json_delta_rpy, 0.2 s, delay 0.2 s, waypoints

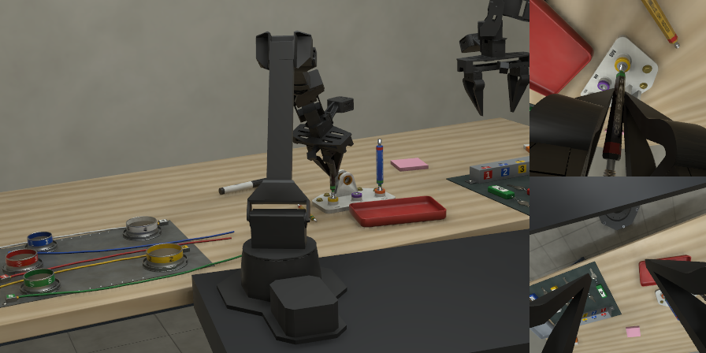R 286 -41 255, -3 -1 -100, -3 100 -1, 66. L 529 221 88, 22 -36 -91, 86 51 1, 12. Camera -1266 807 638, 93 -22 -28, -25 -97 -4

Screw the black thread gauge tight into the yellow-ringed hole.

{"right": {"position": {"x": -0.1, "y": -0.2, "z": 0.0}, "rotation": {"roll": -0.1, "pitch": 0.0, "yaw": 0.0}}, "left": {"position": {"x": 0.3, "y": 0.4, "z": 0.0}, "rotation": {"roll": -0.3, "pitch": 0.3, "yaw": -17.2}, "grip": 0.11}}
